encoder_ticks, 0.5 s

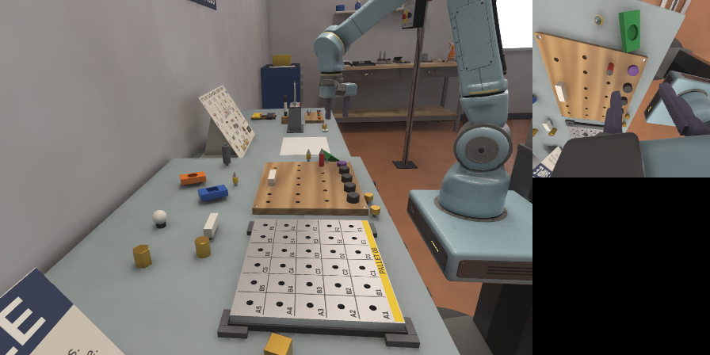R joints 27 10 4 115 -18 64 24, 421 -158 154, 0 0 -100, -90 -43 0, 48. Torso joints 465. Base. Camera 489 820 359, 13 -92 -38, -99 -12 -5
2356,2160,2091,3360,1843,2779,2321,48,465,0,0,2048

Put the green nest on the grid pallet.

2351,2179,2080,3392,1863,2717,2391,48,465,0,0,2048
